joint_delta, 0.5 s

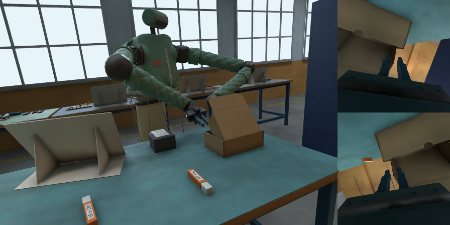R joints 82 27 -127 122 -1 -104 132, 673 -84 918, 92 -21 -32, 25 97 9, 20. L joints 67 46 -108 122 -20 -71 109, 710 110 918, 93 -16 -33, 14 99 -9, 20. Torso joints 788. Base. Camera 1352 -714 1203, -83 51 -22, 54 84 -10

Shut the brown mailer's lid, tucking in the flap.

R543587499567571593440500 L558527469542553532392500 B500500500
